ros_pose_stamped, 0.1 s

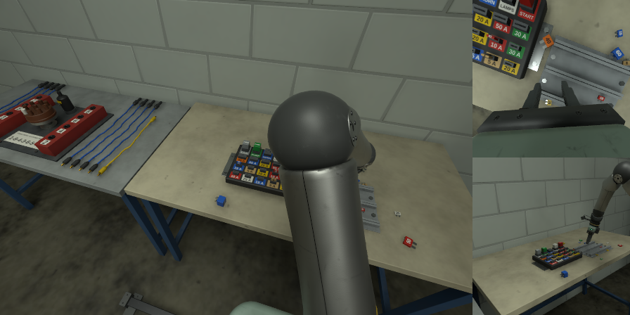R 527 14 91, 25 12 -96, 42 -91 0, 41. Base. Camera 10 173 688, 67 20 -71, 28 -96 0
pose: {position: {x: 0.5271, y: 0.0138, z: 0.0913}, orientation: {x: -0.966, y: -0.214, z: -0.139, w: 0.030}}
gripper: {position: 0.0407}
base: {forward: 0.0000, left: 0.0000, turn_left: 0.000}

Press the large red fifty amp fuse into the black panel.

pose: {position: {x: 0.5109, y: -0.0471, z: 0.0898}, orientation: {x: -0.954, y: -0.297, z: -0.046, w: 0.014}}
base: {forward: 0.0000, left: -0.0001, turn_left: 0.000}
